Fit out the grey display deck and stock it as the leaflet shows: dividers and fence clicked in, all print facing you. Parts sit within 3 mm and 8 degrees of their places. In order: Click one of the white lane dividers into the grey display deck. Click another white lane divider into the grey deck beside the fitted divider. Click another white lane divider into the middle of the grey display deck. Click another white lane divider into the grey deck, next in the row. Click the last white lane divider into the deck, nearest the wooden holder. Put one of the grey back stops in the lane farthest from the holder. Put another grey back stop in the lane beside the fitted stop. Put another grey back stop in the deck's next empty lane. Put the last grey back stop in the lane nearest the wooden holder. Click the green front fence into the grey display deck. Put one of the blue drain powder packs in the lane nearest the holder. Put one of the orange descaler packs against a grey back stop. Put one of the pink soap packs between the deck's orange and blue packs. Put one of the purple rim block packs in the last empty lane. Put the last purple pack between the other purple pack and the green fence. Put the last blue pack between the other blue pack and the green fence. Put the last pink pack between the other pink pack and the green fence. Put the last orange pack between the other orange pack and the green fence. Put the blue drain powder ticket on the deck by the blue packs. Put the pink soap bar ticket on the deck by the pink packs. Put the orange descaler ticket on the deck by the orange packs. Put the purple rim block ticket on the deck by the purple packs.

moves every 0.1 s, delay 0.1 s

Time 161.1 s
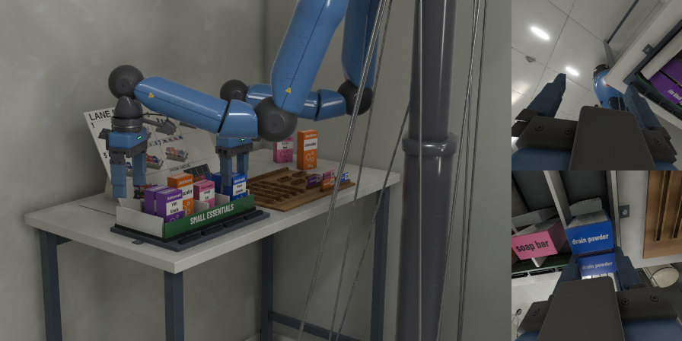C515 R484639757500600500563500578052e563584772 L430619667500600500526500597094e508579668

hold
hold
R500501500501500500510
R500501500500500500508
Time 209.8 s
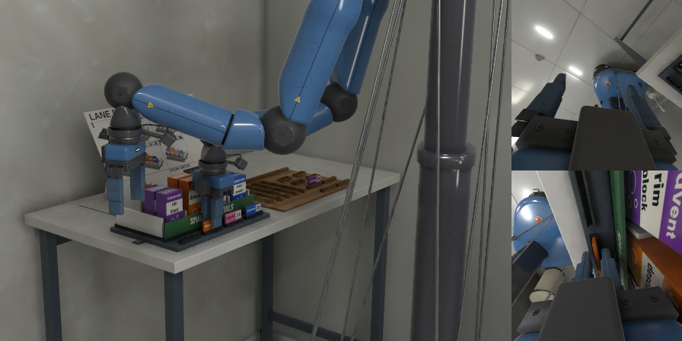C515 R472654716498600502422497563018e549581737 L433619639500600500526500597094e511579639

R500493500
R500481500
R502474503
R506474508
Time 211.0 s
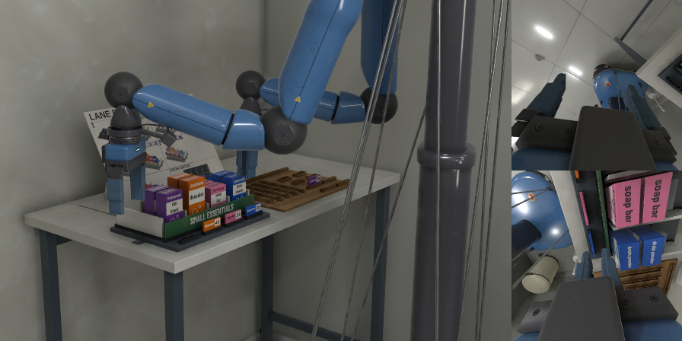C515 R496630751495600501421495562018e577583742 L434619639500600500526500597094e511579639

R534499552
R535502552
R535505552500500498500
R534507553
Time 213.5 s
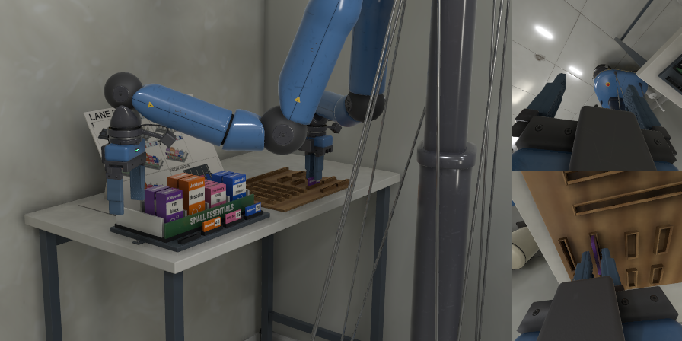C515 R542654823500600500422500563018e567583748 L433619639500600500526500597094e511579639

hold
hold
hold
hold
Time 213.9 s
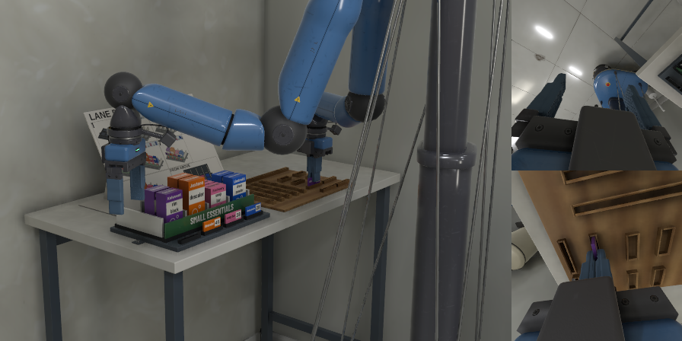C515 R542655823500600500422500563004e567583748 L434619639500600500526500597094e511579639

R501498500
R501489500
R499480499
R496477495
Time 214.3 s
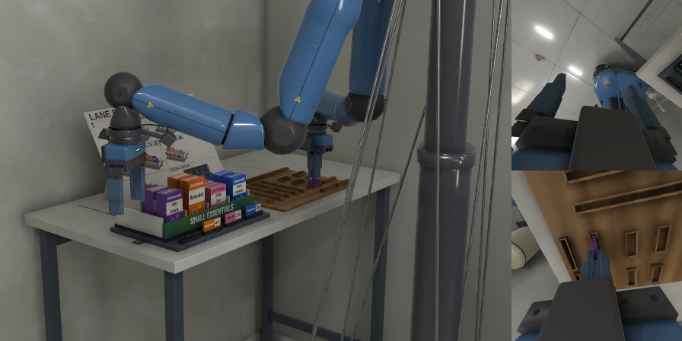C515 R541650823499600500422499563004e567583748 L433619639500600500526500597094e511579639

R493478488
R485479476
R476480465
R471483458500500501500
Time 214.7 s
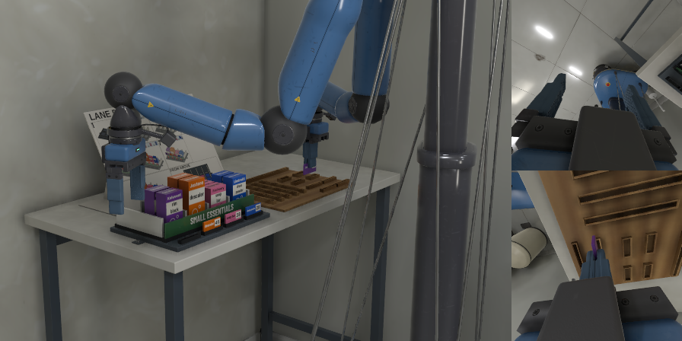C515 R535640813500600501422500563004e570584741 L434619639500600500526500597094e511579639

R468485453
R467487451
R467489452500500502500
R467490451
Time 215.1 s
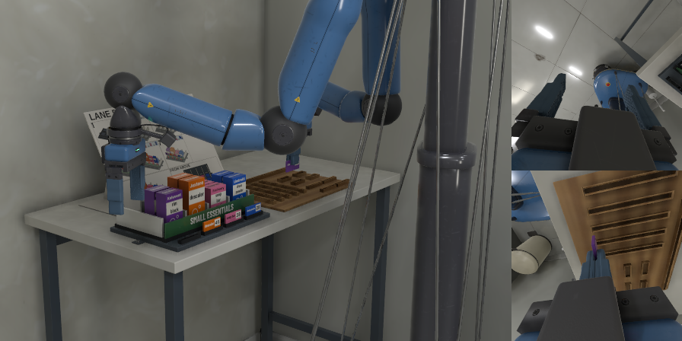C515 R521634792499600502422498563004e577583734 L433619639500600500526500597094e511579639

R467490451
R466492451
R466494450499500501500
R466495450
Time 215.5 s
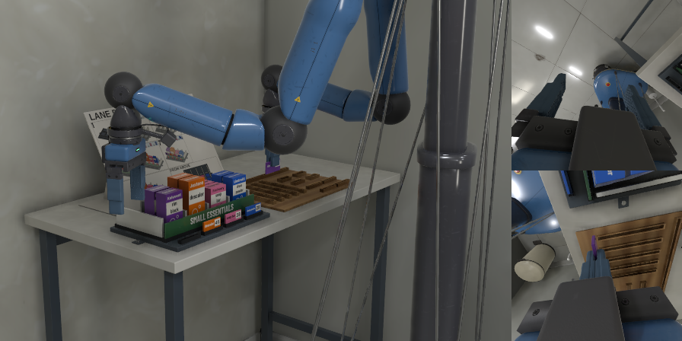C515 R506630770498600502422497563004e581583738 L434619639500600500526500597094e511579639

R465497450
R465499450
R465500450
R465502450
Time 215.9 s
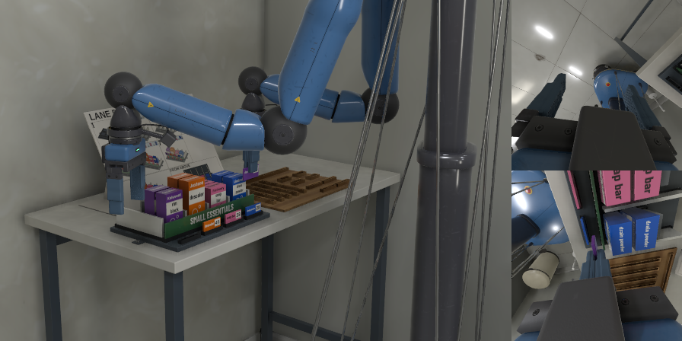C515 R491630748498600502422497563004e572584743 L434619639500600500526500597094e511579639

R465504450
R465506451
R465508451
R466510450
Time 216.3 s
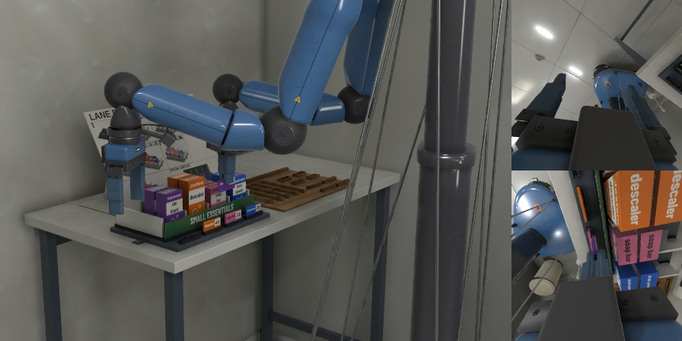C515 R476632726498600502422497563004e555583741 L433619639500600500526500597094e511579639

R466512451
R467516454
R471518459
R479520470
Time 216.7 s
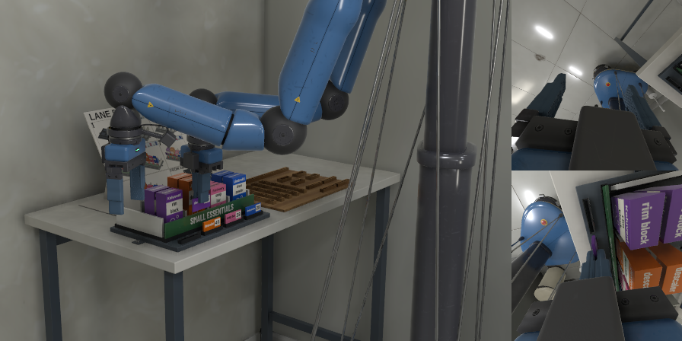C515 R463639706498600502422497563004e539578732 L433619639500600500526500597094e511579639

R487519482
R494515491
R497510497500500500500
hold
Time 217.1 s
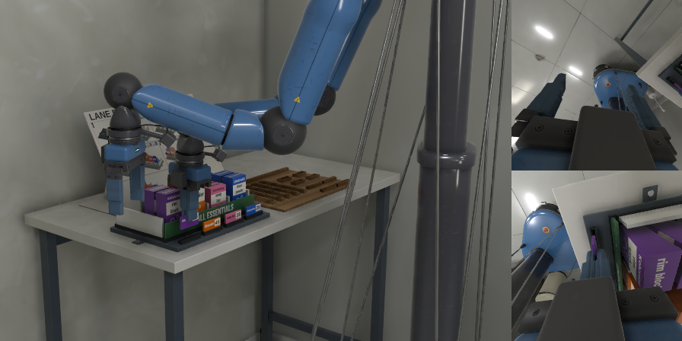C515 R459646700498600502422497563004e534575729 L433619639500600500526500597094e511579639

R500501500
hold
hold
R500505500
R501511500
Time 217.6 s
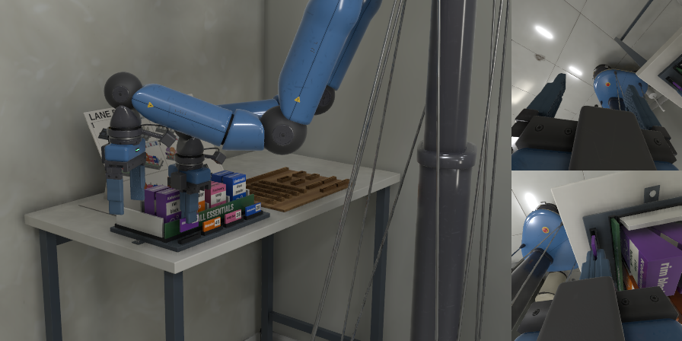C515 R459647700498600502422497563004e533575729 L433619639500600500526500597094e511579639

R501514500
R500513500
R500510500
R500506500
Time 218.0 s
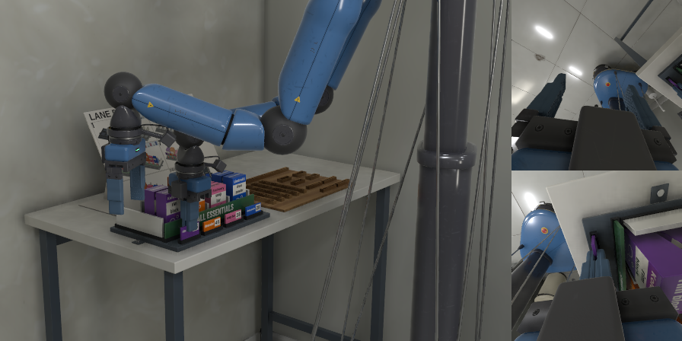C515 R459652700498600502422497563004e532575729 L433619639500600500526500597094e511579639

hold
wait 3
R501501501
hold
hold
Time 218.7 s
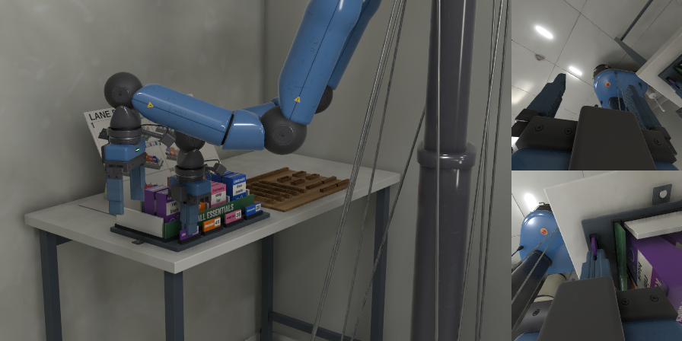C515 R459654700498600502422497563004e532575729 L433619639500600500526500597094e511579639

R501501501500500500514
hold
hold
hold
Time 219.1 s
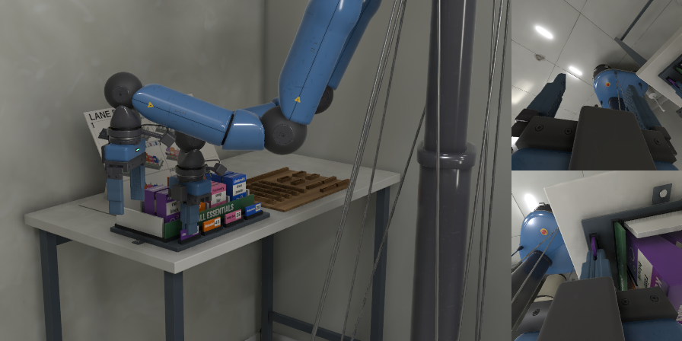C515 R459654701498600501422497563008e533575729 L434619639500600500526500597094e511579639

hold
hold
R500493500
R500481500
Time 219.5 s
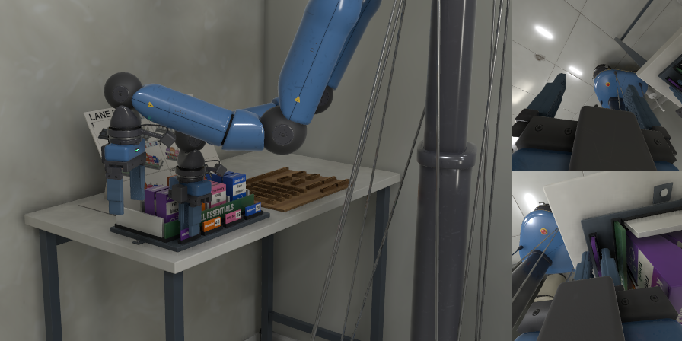C515 R460654701498600502422497563018e533575729 L433619639500600500526500597094e511579639

R501473499
R503471498500499499500
R508474494
R515476488500499499500
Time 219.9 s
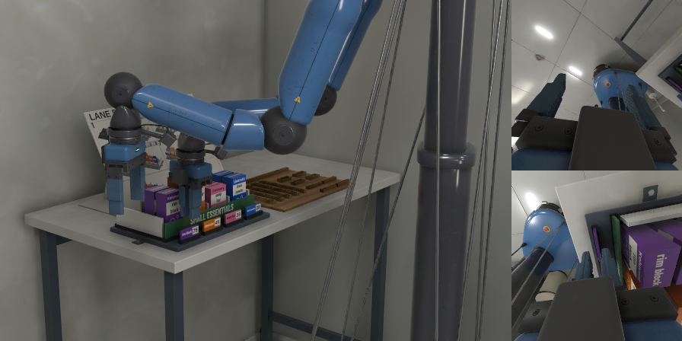C515 R461641699498600501422498562018e536576729 L433619639500600500526500597094e511579639

R521478482
R527478478499501499500
R527481479499501499540
R521486483499501499540
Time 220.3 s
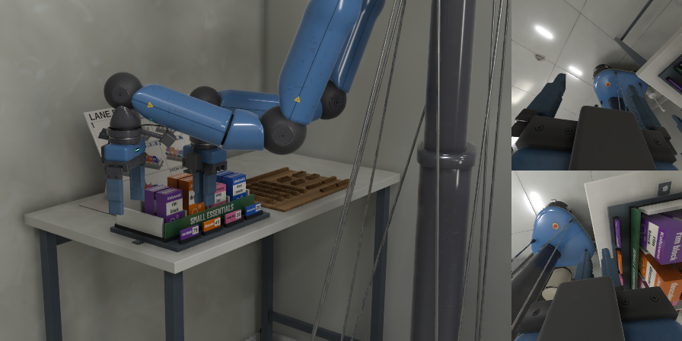C515 R471632692499600501422499562018e541578729 L433619639500600500526500597094e511579639

R513491489499500499540
R505496496500500499540
R501500500500500499540
R500500500500500500540
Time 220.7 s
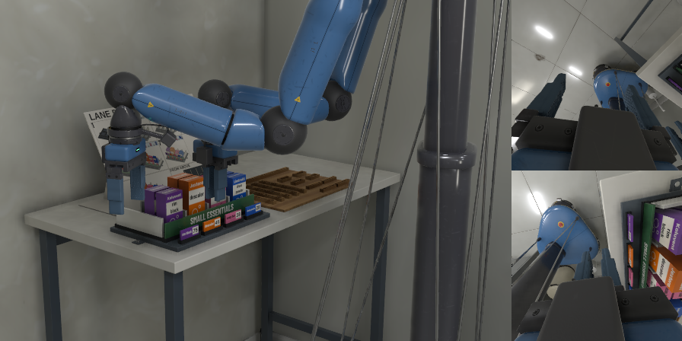C515 R475629688500600500422500563018e544579729 L433619639500600500526500597094e511579639

R500500500500500500540
R500500500500500500540
R500500500500500500540
R500500500500500500540
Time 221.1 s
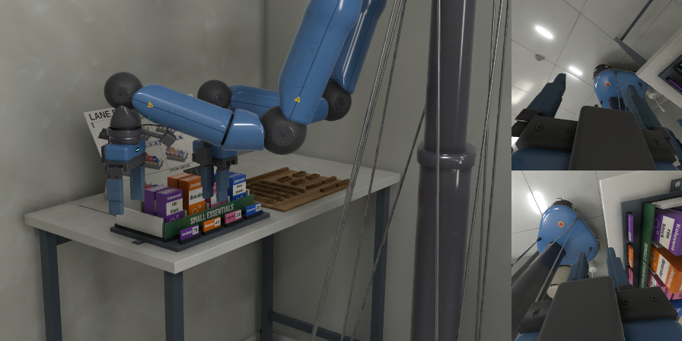C515 R475629688500600500422500563046e544579729 L434619639500600500526500597094e511579639

R500500500500500500534
hold
hold
hold
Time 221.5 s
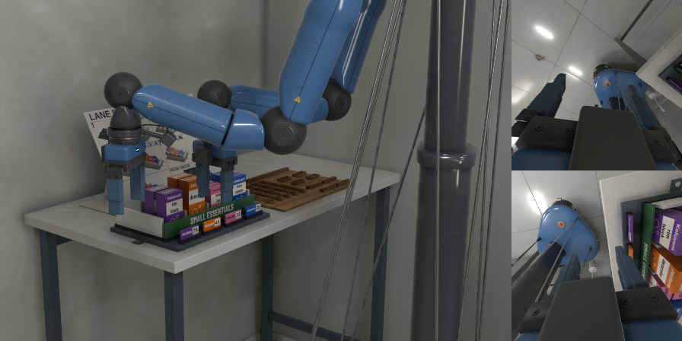C515 R475629688500600500422500563072e544579729 L433619639500600500526500597094e511579639

hold
hold
hold
hold
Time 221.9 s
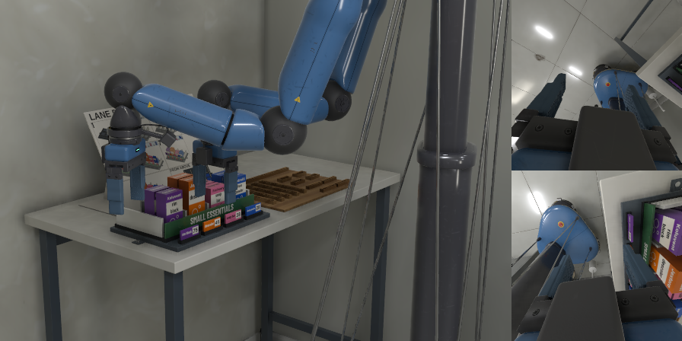C515 R475629688500600500422500563080e544579729 L433619639500600500526500597094e511579639

hold
hold
hold
hold
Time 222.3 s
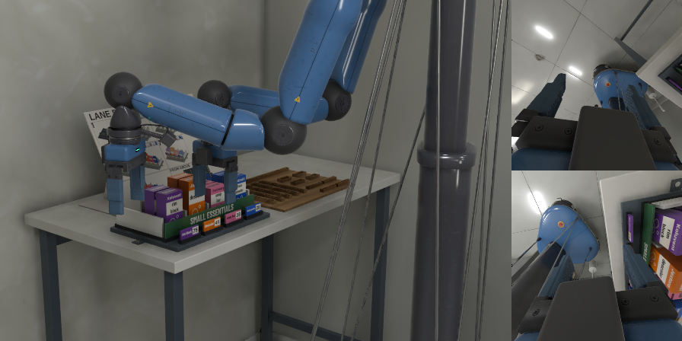C515 R475629688500600500422500563080e544579729 L433619639500600500526500597094e511579639

done
